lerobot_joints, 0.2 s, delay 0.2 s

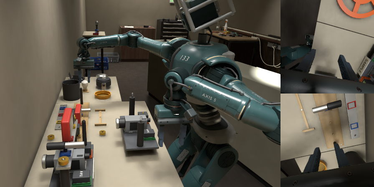R joints 102 51 -105 72 -80 87 -69, 544 -374 177, 0 2 -100, 100 -2 0, 35. L joints 112 100 -96 141 99 -103 -47, 249 359 203, 0 1 -100, 100 2 0, 57. Torso joints 401. Base. Camera 480 1034 628, -17 -92 -35, -99 17 4
{"right_j1.pos": 102.4, "right_j2.pos": 51.5, "right_j3.pos": -105.1, "right_j4.pos": 72.4, "right_j5.pos": -80.2, "right_j6.pos": 86.8, "right_j7.pos": -69.5, "right_grip.pos": 32, "left_j1.pos": 112.1, "left_j2.pos": 100.2, "left_j3.pos": -96.2, "left_j4.pos": 140.8, "left_j5.pos": 99.3, "left_j6.pos": -102.9, "left_j7.pos": -46.9, "left_grip.pos": 52, "t1.pos": 401.5, "forward.pos": 0.0, "left.pos": 0.0, "turn_left.pos": 0.0}

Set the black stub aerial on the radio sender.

{"right_j1.pos": 95.9, "right_j2.pos": 48.1, "right_j3.pos": -104.7, "right_j4.pos": 55.5, "right_j5.pos": -80.2, "right_j6.pos": 83.1, "right_j7.pos": -82.8, "right_grip.pos": 32, "left_j1.pos": 112.0, "left_j2.pos": 100.2, "left_j3.pos": -96.2, "left_j4.pos": 140.8, "left_j5.pos": 99.3, "left_j6.pos": -102.9, "left_j7.pos": -46.9, "left_grip.pos": 52, "t1.pos": 401.5, "forward.pos": -0.2, "left.pos": 0.0, "turn_left.pos": 0.0}
